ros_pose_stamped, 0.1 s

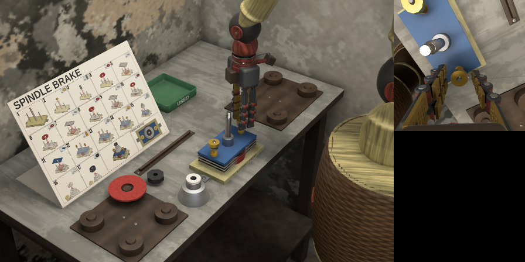R 423 -172 108, 0 0 -100, 63 -78 0, 43. Base. Camera 223 1225 1072, 19 -79 -58, -97 -22 -1
pose: {position: {x: 0.4227, y: -0.1720, z: 0.1078}, orientation: {x: 0.942, y: 0.335, z: -0.001, w: 0.000}}
gripper: {position: 0.0433}
base: {forward: 0.0000, left: 0.0000, turn_left: 0.000}

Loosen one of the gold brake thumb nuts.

pose: {position: {x: 0.4228, y: -0.1722, z: 0.1083}, orientation: {x: 0.997, y: 0.079, z: -0.001, w: 0.000}}
base: {forward: 0.0000, left: 0.0001, turn_left: 0.000}
